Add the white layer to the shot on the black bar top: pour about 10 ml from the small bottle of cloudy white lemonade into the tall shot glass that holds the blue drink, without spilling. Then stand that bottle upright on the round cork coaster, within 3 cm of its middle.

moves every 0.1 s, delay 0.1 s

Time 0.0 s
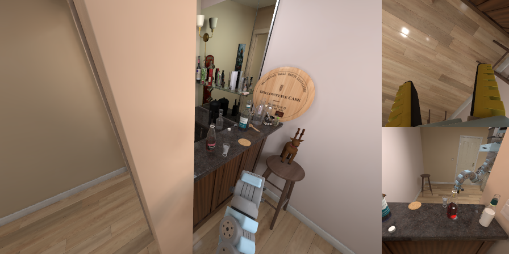C530 R574680342511599499515499599092e536627296 E464530

hold
R500498499
R500491500e500491500
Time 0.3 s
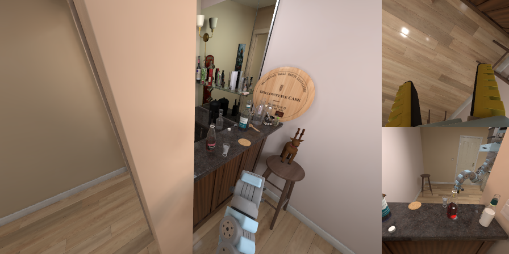C530 R574680342511599499515499599092e536627296 E464530

R500483500e500482500
R500477501e500477500
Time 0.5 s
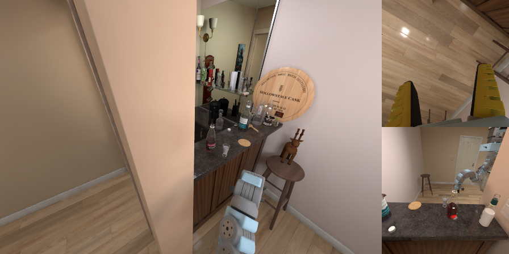C530 R574677342511599499515499599092e536624297 E464530

R500475500e500476500
R500474500e500476500
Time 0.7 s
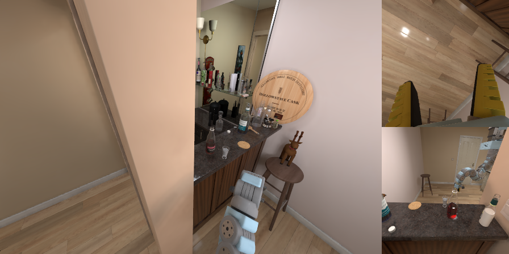C530 R576678344511599499514499599092e538625299 E464530

R500479499e500480500
R500486500e500484500
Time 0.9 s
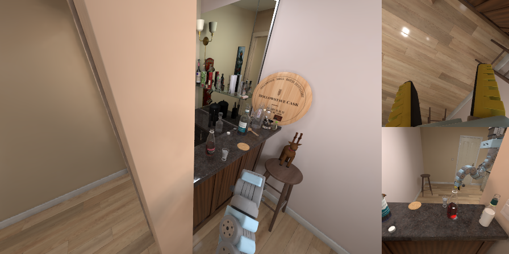C529 R574677344511599499515499599092e536625299 E464530

R500493501e500490499
R500498500
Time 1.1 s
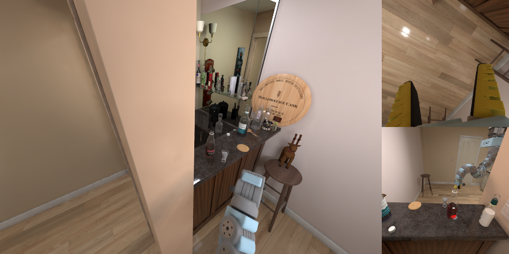C531 R578678339511599499515499599092e540625293 E464530

hold
hold
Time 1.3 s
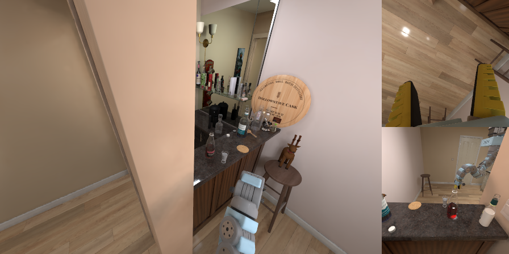C529 R574680343511599499515499599092e536627297 E464530

hold
R500500500
B500496500
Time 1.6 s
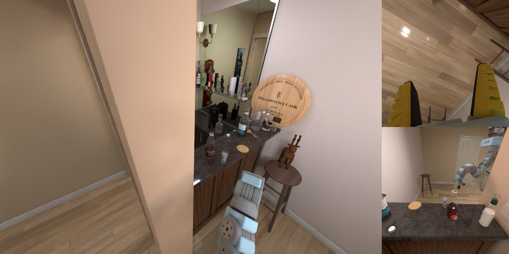C530 R574679343511599499515499599092e536626297 E464530

B500489500
B500480500
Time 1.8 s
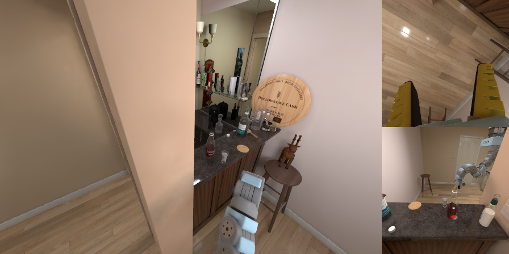C530 R575680343511599499515499599092e538626298 E464530

B500472500
B500465500
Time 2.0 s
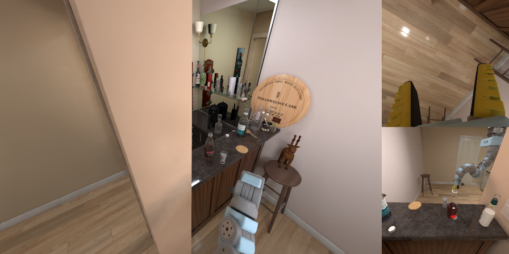C530 R577681343511599499515499599092e541628299 E464530

B500458500
B500451500
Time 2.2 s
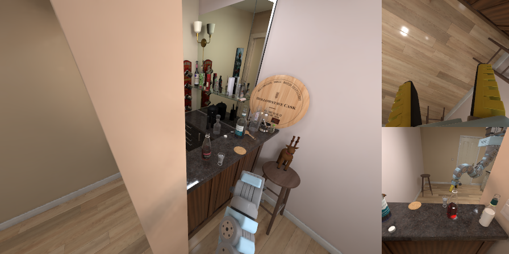C530 R577681342511599499514499599092e542628297 E464530

B501445500
B501440500
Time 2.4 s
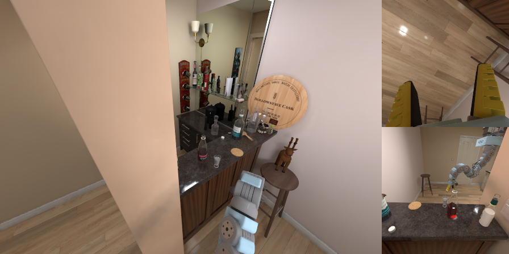C530 R580681346511599499515499599092e544628302 E464530

B500436500
B500434500
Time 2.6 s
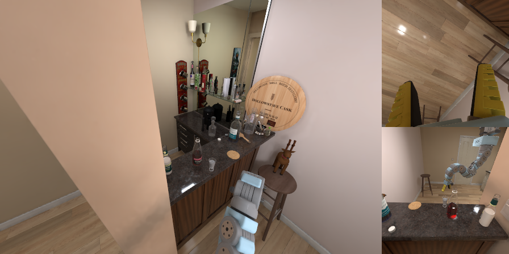C530 R581683347511599499515499599092e546630303 E464530

B500432500
B500431500
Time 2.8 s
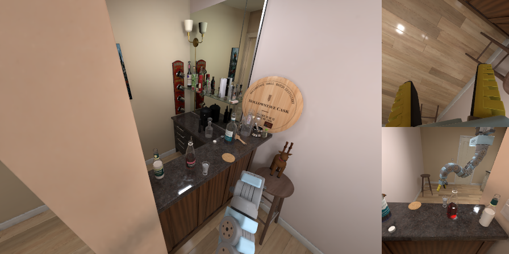C530 R583681346511599499515499599092e548628303 E464530

B500431499
B500432499
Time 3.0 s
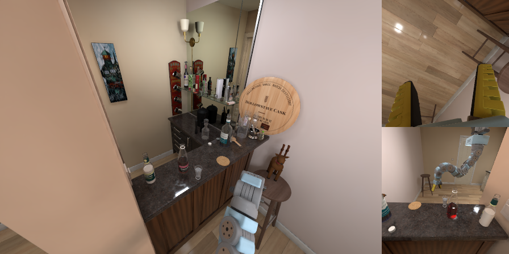C530 R580682347511599499516499599092e545628304 E464530

B501434500
B501437500
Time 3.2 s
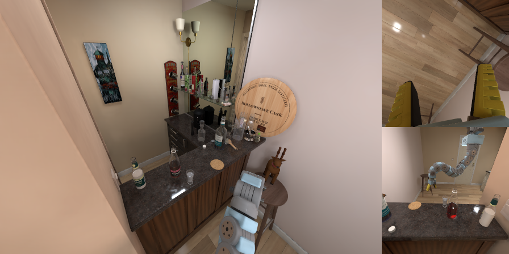C530 R580682349511599499515499599092e545629306 E464530

B500441500
B500447500
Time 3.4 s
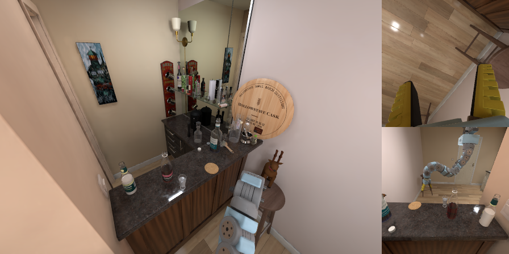C531 R580682346511599499515499599092e544629302 E464530

B500453500
B500459500
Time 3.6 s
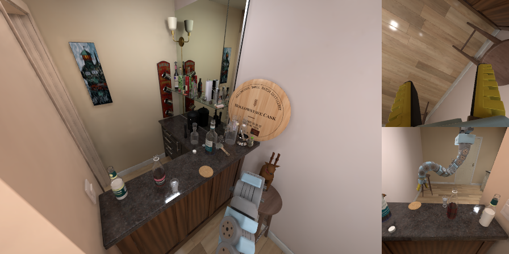C529 R577678345511599499514499599092e542625300 E464530

B500466500
B500474500
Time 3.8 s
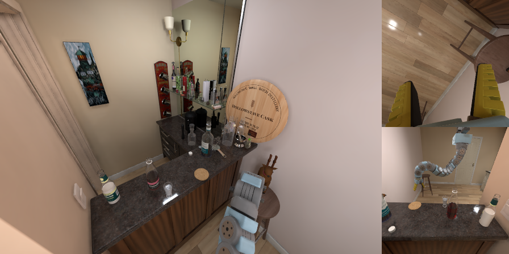C530 R582680344511599499515499599092e545626300 E464530

B500482500
B500490500
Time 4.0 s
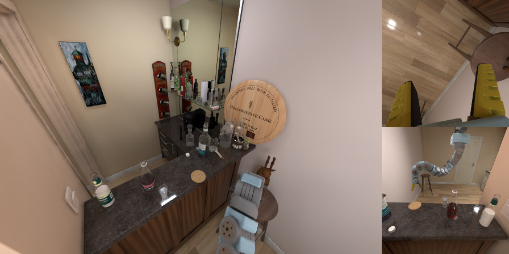C530 R583680343511599499515499599092e546627298 E464530

hold
hold
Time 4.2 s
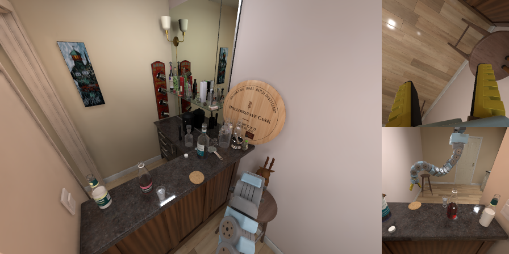C530 R576683344511599499515499599092e538629299 E464530

hold
hold
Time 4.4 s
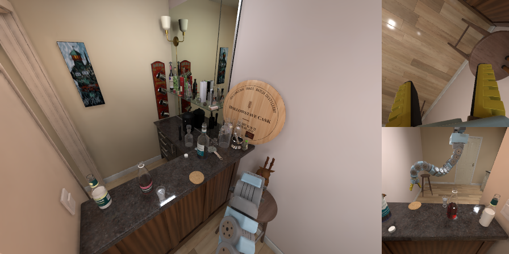C530 R575683344511599499515499599092e537629298 E464530

hold
E502507
E510527
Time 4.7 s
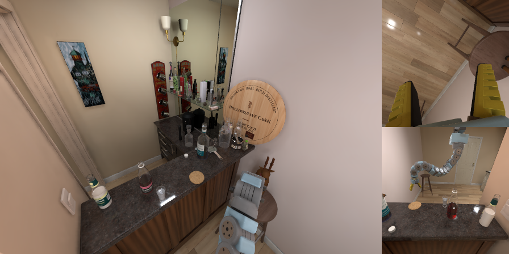C530 R575683344511599499515499599092e538629298 E464530

E519553
E525570
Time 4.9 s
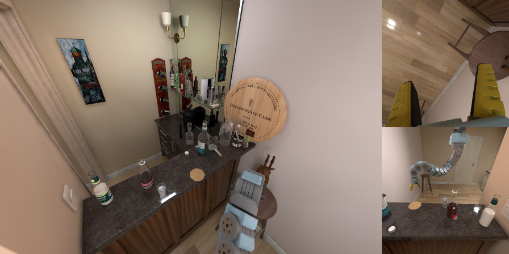C531 R575682342511599499516499599092e537628297 E466534

E523565
hold
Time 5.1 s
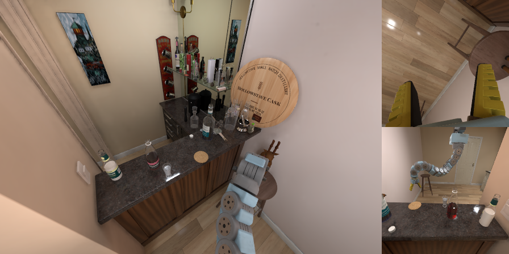C538 R583680339511599499520499598092e543627296 E469543

hold
hold
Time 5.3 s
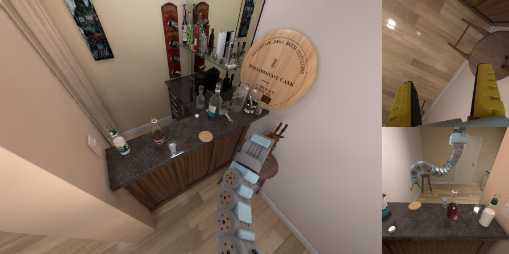C547 R589677335511599498525499597092e546624293 E471548

hold
hold
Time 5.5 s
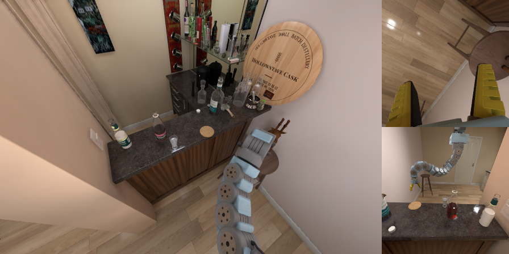C549 R590676334511599498526499597092e547623293 E471549

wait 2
R498499509500501500500
R496497519500502501500
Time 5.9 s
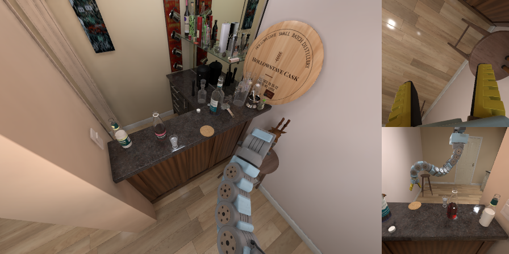C549 R590676334511599498526499596092e548622293 E471549

R494497526499504502500
R492498527497506504500
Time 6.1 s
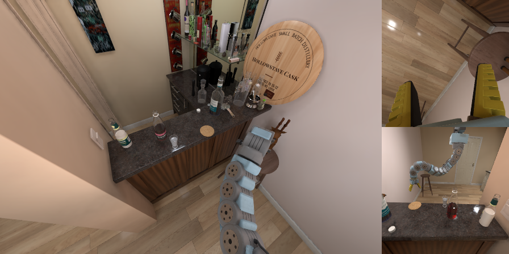C549 R589675339510599497528500596092e553620296 E471549

R490498527497508505500
R489495528498508505500
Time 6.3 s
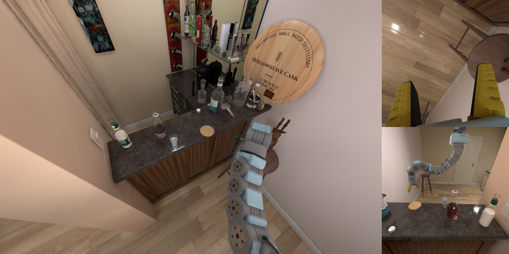C549 R587676345507599493533504594092e560616300 E471549

R487493528499508506500
R487491528500508506500
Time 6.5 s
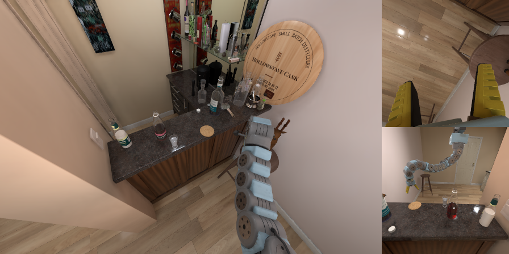C549 R584675351503600491539507592092e565610305 E471549

R487490528501509506500
R484488527502511507500
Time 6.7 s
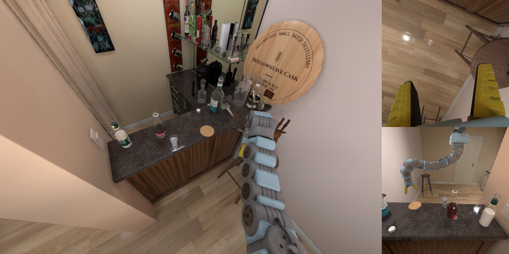C549 R582673357498599490544510589092e568603311 E471549

R481486525503512509500e502475518
R479486524504513511500e500477515
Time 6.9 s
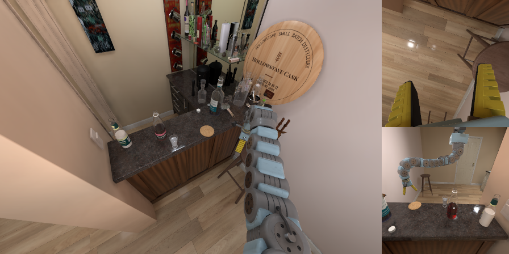C549 R578671363491599492552512585092e568597315 E471549

R476483527506516513500e499483511
R473482529508517515500e497498505
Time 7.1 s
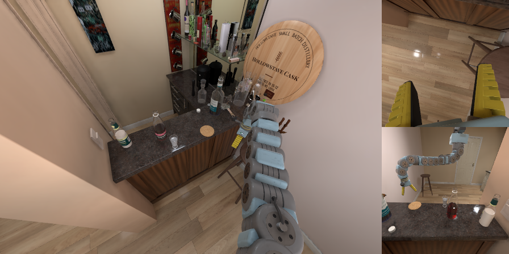C549 R573667369481598497559514579092e568592318 E471549

R474485525508514513500e494514499
R478487521508511510500
